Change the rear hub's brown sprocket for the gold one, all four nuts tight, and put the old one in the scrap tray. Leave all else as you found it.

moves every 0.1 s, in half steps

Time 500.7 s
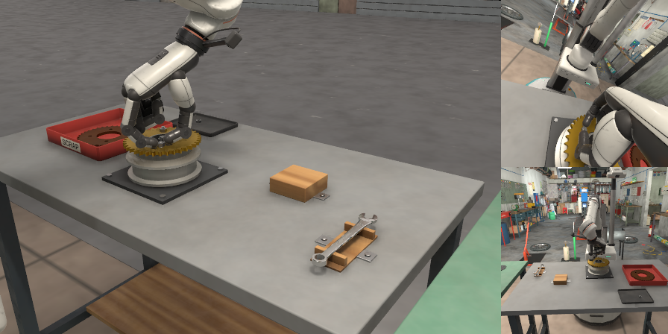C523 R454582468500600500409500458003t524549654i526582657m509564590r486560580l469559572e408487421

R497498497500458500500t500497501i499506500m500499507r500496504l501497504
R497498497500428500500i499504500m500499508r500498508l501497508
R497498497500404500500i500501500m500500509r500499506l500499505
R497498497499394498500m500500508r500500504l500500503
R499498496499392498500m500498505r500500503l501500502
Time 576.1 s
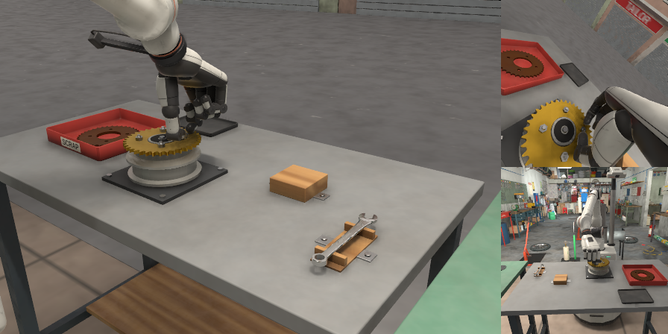C523 R465581480502600500531500595007t524546655i525588656m509561605r486557594l470555584e381471394

R501500502501440502500
R498500501501432502500
R500500500501422504500
R500500500499412504500
R498500501499402503500
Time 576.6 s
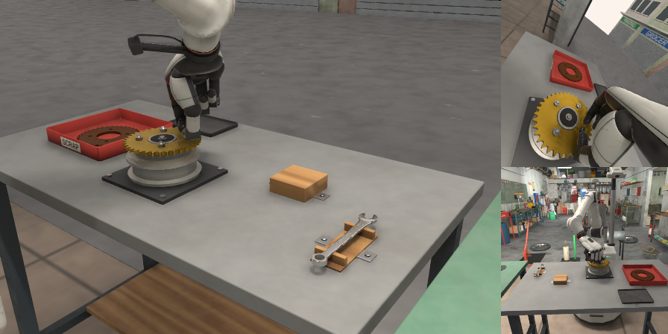C523 R465581481503600501459500591007t524546655i525588656m509561605r486557594l470555584e398476402

R496500501499404503500
R497500499498426505500
R499502498496448506500
R499500498497474503500
R497500499497492503500
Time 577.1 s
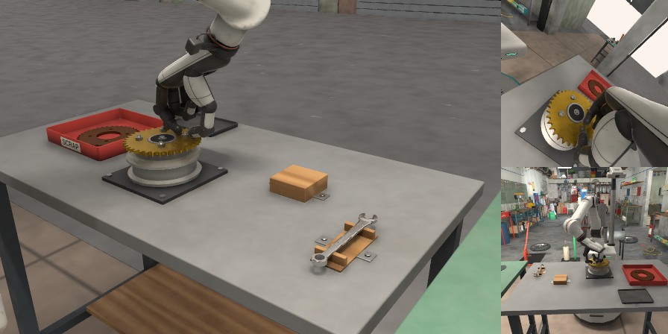C523 R465581481502600501419500558007t524546655i525588656m509561605r486557594l470555584e411485412

hold
hold
R499500498t500503500i500497500
R499502498500502500500t500505500i500495500
hold
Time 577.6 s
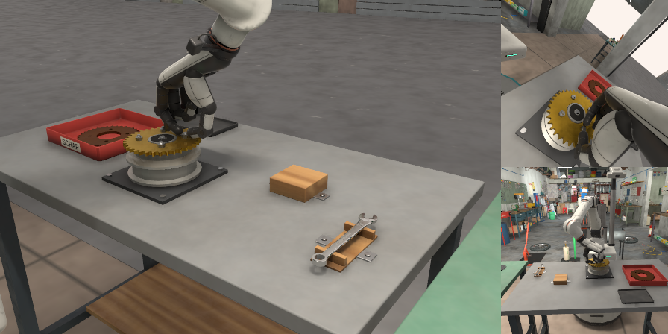C523 R465582481500600500419500559002t524549655i525584657m509561605r486557594l470555584e412486413

Rt500504500i500495500
R499498498500502500500t500503500i501495500
R499500498500504500500t500498500i501495500
R499500498500518500500t500499499i500499499
R499500498500536500500t501503498i500497498m500500498r500500498l500500499
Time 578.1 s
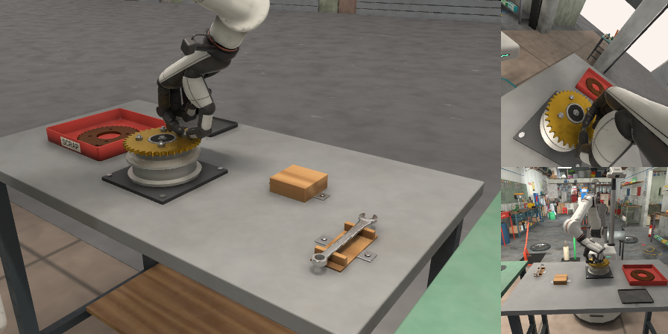C523 R465582481500600500426500567000t524550655i526581657m509561605r486557594l470555584e411485412

R501500497501562497500t501504498m500500496r500500496l501501497
R502498495501582497500i501497499m500500495r500500496l501501496
R500496494502590499500m500500496r500500496l501501496
R501498496503588497500m500500496r499501497l500501497
R501498496503582497500i500497499m500501497r499501497
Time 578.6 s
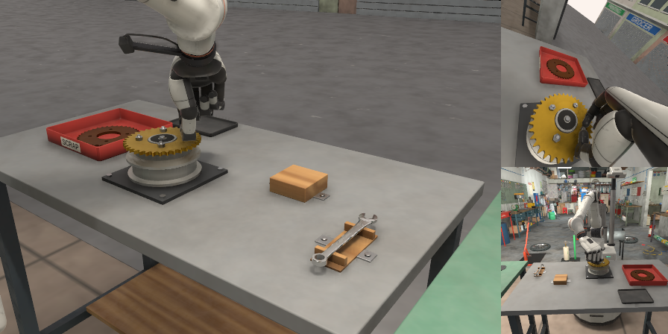C523 R466582481499600500492500600000t524551654i527580656m509562598r486558588l470557579e395475401

R498498494501574497500
R499498496501566496500
R497498497501558496500
R497498497501548496500
R497500497501542496500
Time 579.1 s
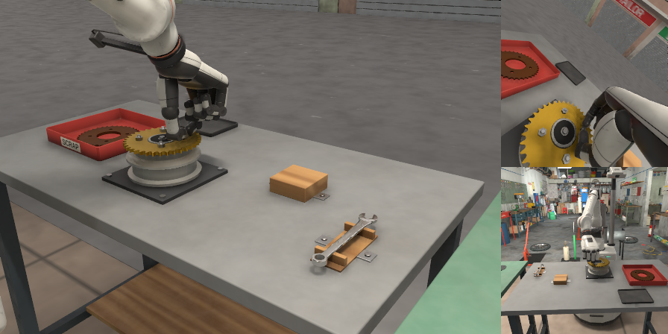C523 R466582480500600500547500589000t524551654i526580656m509562597r486558587l470557578e381471394

R499500498499538498500
R499500498499534498500
R497500499499530498500
R497500499499526498500
R497500499499526498500
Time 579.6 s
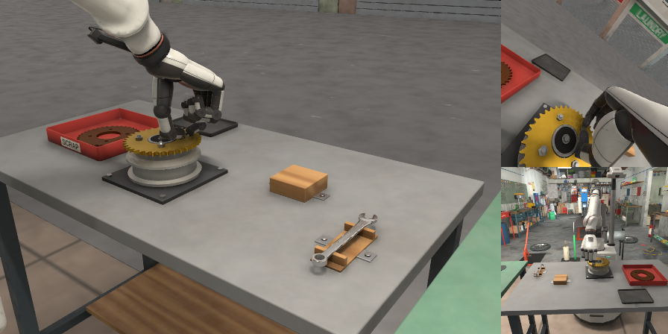C523 R465582480500600501571500571000t524551654i526580656m509562597r486558587l470557578e376471392

R499500498499526498500
R497500499499526498500
R497500499498526501500
R497500499498528501500
R499500498499532498500
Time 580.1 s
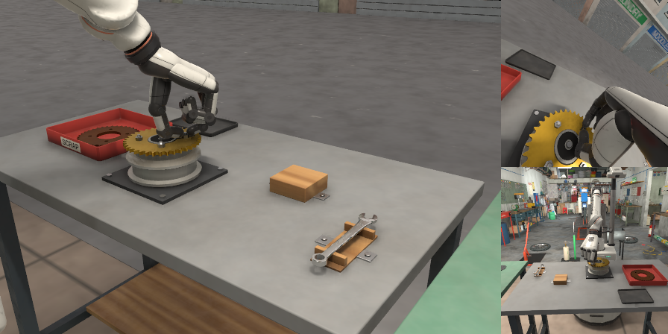C523 R465582480500600501587500550000t524551654i526580657m509562597r486558587l470557578e375470392

R497502499499538498500
R497502499498546501500
R497500499498560501500
R497500499497574499500
R497502499497584499500i501496498r500501499
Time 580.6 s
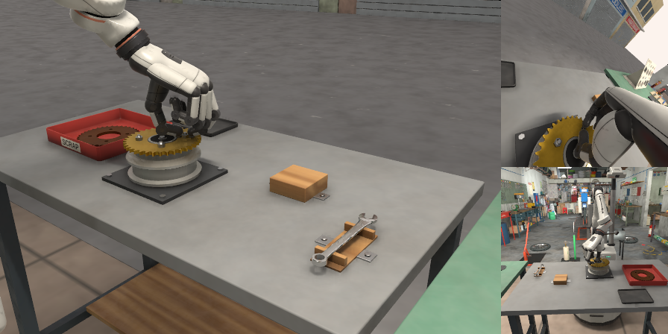C523 R464582479500600502600500496000t524551654i526580657m509562597r486558587l470557578e377471397

R497502499497590499500
R496502501496594499500
R496502501496598501500
R496502501498602501500t500505499i500495498m500500498r500501498l500500498
R497502503499602503500
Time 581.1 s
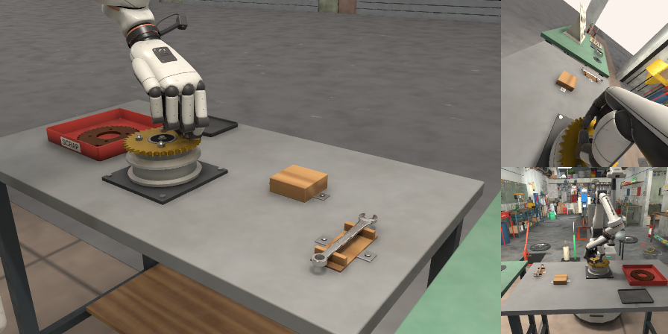C523 R463582480501600502557501418000t524551654i526580657m509563596r486559585l469557577e388478418

R499502503499604503500t501506498i501494497m500500496r500501497l500501497
R499504503499604503500
R499504503499606503500t501507497i502492495m500501496r500501497l501501497
R501504502499604504500
R501504502501604504500m500501497r499501497l500501498
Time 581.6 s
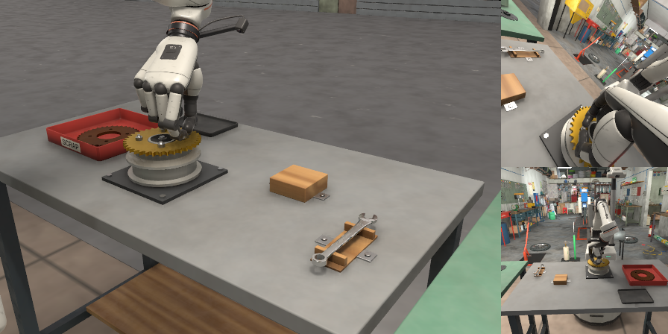C523 R463582480501600500472501404000t524552654i526580657m509563591r486560581l469558574e406494433

R503504501501602502500
R503504501501598502500
R502504499503592501500
R502502499503570501500
R501502497503546501500
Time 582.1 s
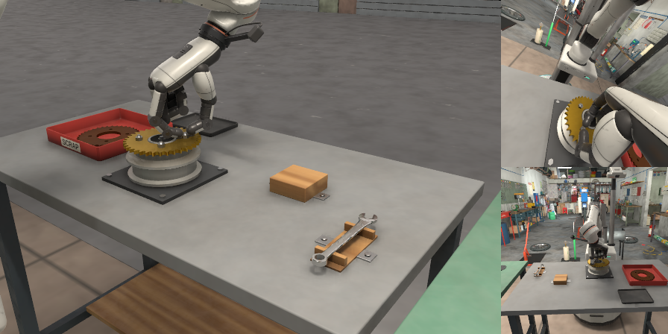C523 R464582481501600499408501462000t525552654i526580656m509564590r485560580l469559573e417499430

R501502497503522501500
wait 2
Rt501505498i501493497r500501499
Rt500502499i500498499r500500499
Rt500499500i500501500r500499500
Rt500498500r500499500
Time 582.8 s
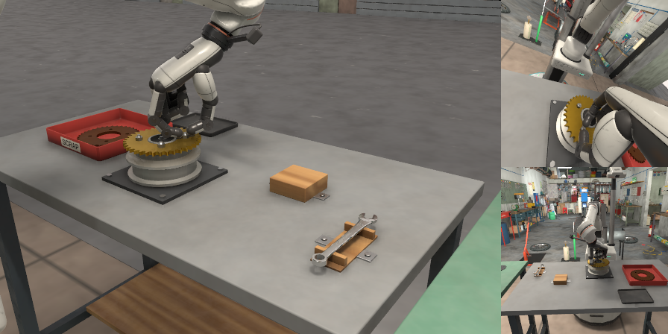C523 R464582481501600500406501467000t524552654i526581656m509564590r485560580l469559573e417499429

Rt500497500i500502500
Rt500497500i500503500r500501500
Rt500494500i499508500m500499502r500500502l500499502
Ri498509501m500499508r500499502l500500504
Rt500496501i498509501m500499508r500498508l501497507
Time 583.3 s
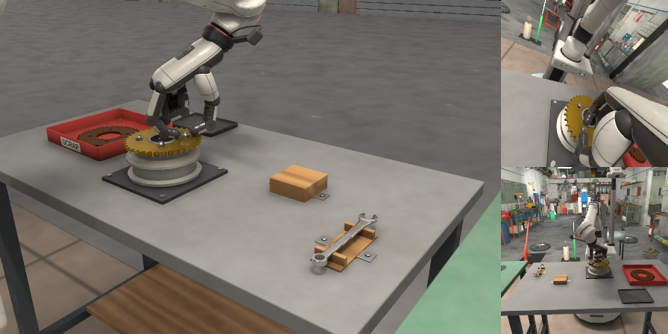C523 R464582481500600500406500467008t524546654i526587655m509563592r486560582l468559575e418499429

Ri498506501m500500509r500499506l501499504
R497498499m500500508r500499504l502497505
R497490499m500499507r500500503l501498504
R497480499i499502502m499500503r500501504l501498504
R497466499502498499500i500498501m499500502r500500503
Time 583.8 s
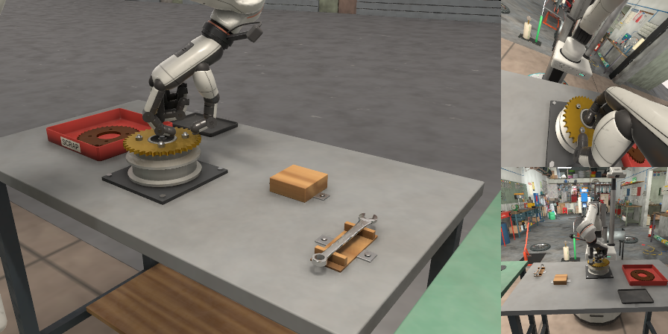C523 R464580481500600500406500467012t524544655i524593657m509562605r486558590l469555583e417498429

R495458498500492500500i500497500r500500503l501501502
R481456494500474500500i500496499m500500501
R466458493500456500500r500499502
R450460492498438501500i500498499r500499502
R445464490497428499500r500499501
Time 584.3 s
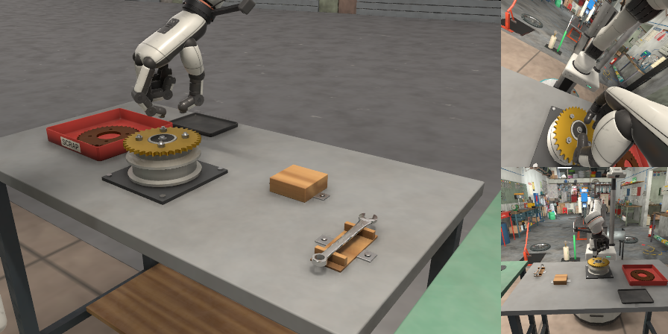C523 R457569480500600502420501439011t524544655i524591657m509562605r486557593l470556585e410493428

R448470491497432499500
R454476491496442501500i500499500
R465484491496456501500
R475490494496468501500
R485494495498482501500
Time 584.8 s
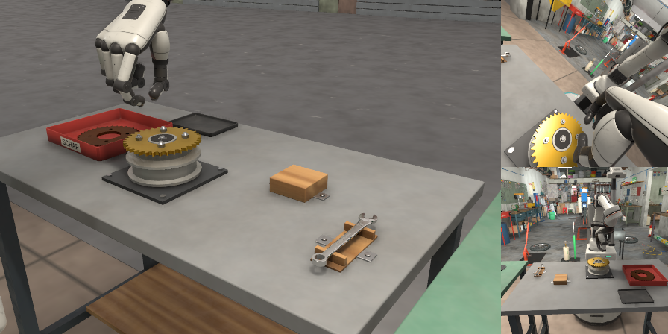C523 R446563478500600502459502409010t524544655i525590657m509562605r486557594l470556585e397485426

hold
hold
hold
R499498498
hold
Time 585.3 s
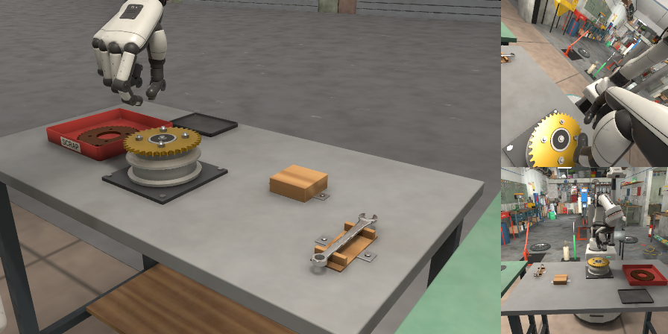C523 R446563478500600501461501408010t524544655i525590657m509562605r486557594l470556585e396484425

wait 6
Rt500499501i500501502m500500501
Rt501491510i498513514m499501516
Rt499469521i499533521m498513545
Rt501450520i504548517m498554566
Rt500455510i509541505m498585553
